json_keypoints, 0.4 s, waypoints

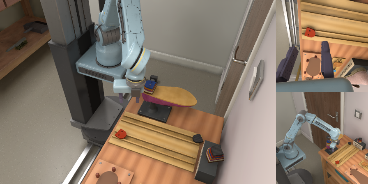R 393 -392 995, 0 1 -100, 92 40 0, 48. Base. Camera 630 -936 1635, -27 65 -71, 92 39 1
{"arm": {"points": [393.3, -393.5, 1114.8, 361.7, -405.5, 994.6, 424.4, -378.1, 994.9]}, "base": [0.0, 0.0, 0.000]}

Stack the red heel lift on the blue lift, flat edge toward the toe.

{"arm": {"points": [364.2, -427.0, 1024.8, 350.0, -457.0, 904.5, 378.2, -394.7, 905.1]}, "base": [-0.2, 0.2, 0.000]}
